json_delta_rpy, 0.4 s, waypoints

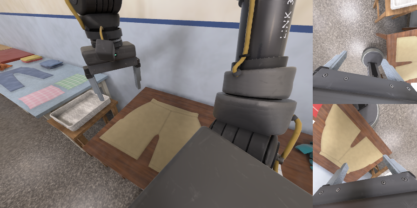R 374 -153 538, 0 0 -100, 20 98 0, 103. L 535 282 514, 0 0 -100, -6 -100 0, 103. Base. Head -43 43. Camera 111 -55 721, 54 -50 -68, -68 -73 0

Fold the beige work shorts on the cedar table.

{"right": {"position": {"x": 24.7, "y": -53.6, "z": -16.3}, "rotation": {"roll": 0.2, "pitch": 0.2, "yaw": -25.1}, "grip": 0.94}, "left": {"position": {"x": -1.4, "y": -32.9, "z": -18.0}, "rotation": {"roll": 0.1, "pitch": 0.1, "yaw": -7.9}, "grip": 0.89}, "head": {"pan": 0.2, "tilt": 0.0}}
